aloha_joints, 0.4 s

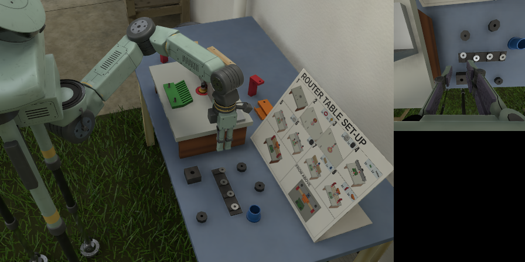R joints -41 109 81 107 69 93 -66, 668 -125 148, 0 1 -100, -4 -100 -1, 31. Torso joints 585. Base. Camera 344 -894 1030, 21 67 -71, 96 -29 1
[-0.713, 1.908, 1.420, 1.869, 1.204, 1.618, -1.146, 0.26, 0.585, 0.000, 0.000, 0.000]

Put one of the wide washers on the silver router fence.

[-0.673, 1.824, 1.519, 1.907, 1.314, 1.535, -1.266, 0.26, 0.586, 0.000, 0.000, 0.000]
